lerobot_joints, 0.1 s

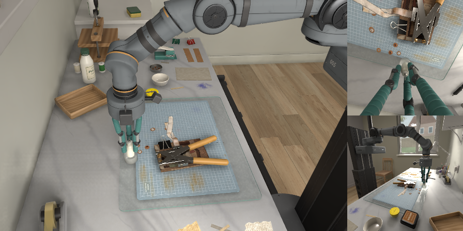R joints 11 -10 84 45 -16 59 -76, 705 -41 821, 0 0 -100, -86 51 0, 24. Torso joints 865. Camera 675 606 1462, -12 -77 -63, -99 12 4
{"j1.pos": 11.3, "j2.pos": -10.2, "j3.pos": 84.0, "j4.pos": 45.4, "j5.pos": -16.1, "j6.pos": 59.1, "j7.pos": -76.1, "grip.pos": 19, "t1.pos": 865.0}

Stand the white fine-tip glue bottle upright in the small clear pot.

{"j1.pos": 10.7, "j2.pos": -9.4, "j3.pos": 87.0, "j4.pos": 42.7, "j5.pos": -16.0, "j6.pos": 58.6, "j7.pos": -76.1, "grip.pos": 18, "t1.pos": 865.0}
